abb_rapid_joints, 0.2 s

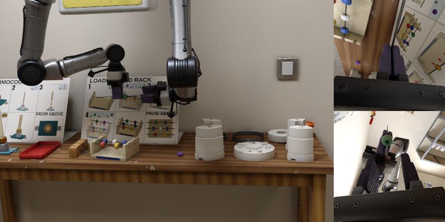R joints -25 3 -4 100 90 -85 45, 215 -56 1077, 0 100 -5, -87 -2 -50, 39. L joints 5 23 -62 121 16 -103 -23, 223 58 1072, 0 0 -100, 100 0 0, 2. Torso joints 696. Base. Camera -1476 -435 1379, 96 17 -21, 16 -99 -4
T_ROB_R: MoveAbsJ [-25.0,2.8,-3.7,99.7,89.6,-85.0,44.7], vmax, fine, tool0;
T_ROB_R: g_MoveTo 39.5;
T_ROB_L: MoveAbsJ [5.3,22.7,-61.9,121.4,15.5,-103.0,-23.3], vmax, fine, tool0;
T_ROB_L: g_MoveTo 1.6;
Set_torso [696.2];
Set_base [0.0,0.0,0.0];

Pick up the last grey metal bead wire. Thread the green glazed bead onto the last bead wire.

T_ROB_R: MoveAbsJ [-29.4,7.2,-3.9,108.8,79.5,-81.5,50.3], vmax, fine, tool0;
T_ROB_R: g_MoveTo 41.7;
T_ROB_L: MoveAbsJ [3.9,22.0,-60.4,121.3,14.5,-103.3,-19.8], vmax, fine, tool0;
T_ROB_L: g_MoveTo 0.0;
Set_base [0.0,-0.2,0.0];
